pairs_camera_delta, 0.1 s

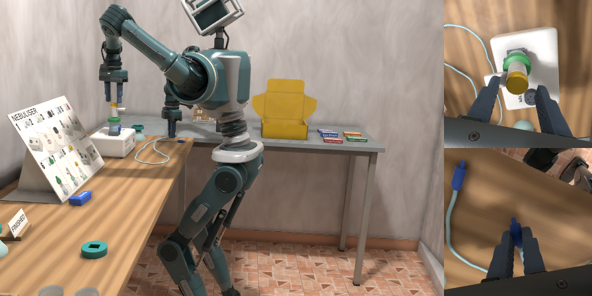R -230 -60 2032, -5 97 25, 53 24 -81, 12. L -441 -199 1819, -5 97 26, -90 -15 40, 45. Base. Camera 522, 4 -97 -25

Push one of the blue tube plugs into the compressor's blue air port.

R: position x=-17 y=+6 z=-14 rotation rx=+1.2 ry=-26.1 rz=-6.8 grip=-12 | L: position x=-13 y=-31 z=+19 rotation rx=-0.5 ry=+1.8 rz=+0.8 | base forward=+0 left=+0 turn_left=+0.0
